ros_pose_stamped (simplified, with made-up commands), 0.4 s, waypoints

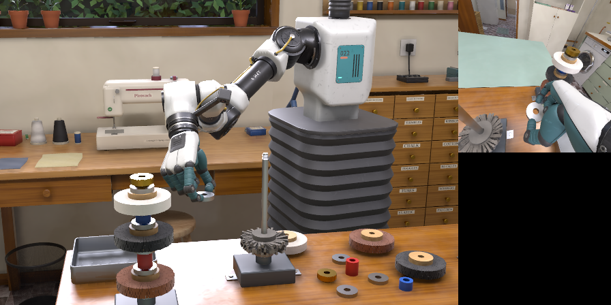R 565 -589 172, 24 33 -91, 80 -60 0, 21, tips 17 22 107, 17 70 108, 6 45 62, -10 42 56, -22 42 51. Base. Camera 1610 -899 551, -92 31 -25, 32 95 0
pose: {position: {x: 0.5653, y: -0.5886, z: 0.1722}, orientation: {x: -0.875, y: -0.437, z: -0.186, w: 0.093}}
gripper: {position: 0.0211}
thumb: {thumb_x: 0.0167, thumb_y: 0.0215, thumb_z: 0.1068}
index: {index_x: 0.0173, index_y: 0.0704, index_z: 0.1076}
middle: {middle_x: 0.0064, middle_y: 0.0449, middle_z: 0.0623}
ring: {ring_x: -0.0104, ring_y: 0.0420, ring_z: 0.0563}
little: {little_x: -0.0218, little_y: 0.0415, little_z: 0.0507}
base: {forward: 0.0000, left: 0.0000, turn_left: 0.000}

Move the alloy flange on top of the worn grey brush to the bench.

pose: {position: {x: 0.5652, y: -0.5884, z: 0.0489}, orientation: {x: -0.888, y: -0.412, z: -0.186, w: 0.088}}
gripper: {position: 0.0058}
thumb: {thumb_x: 0.0173, thumb_y: 0.0339, thumb_z: 0.1023}
index: {index_x: 0.0193, index_y: 0.0572, index_z: 0.1023}
middle: {middle_x: 0.0064, middle_y: 0.0450, middle_z: 0.0622}
ring: {ring_x: -0.0106, ring_y: 0.0422, ring_z: 0.0561}
little: {little_x: -0.0214, little_y: 0.0415, little_z: 0.0506}
base: {forward: 0.0001, left: -0.0001, turn_left: 0.000}
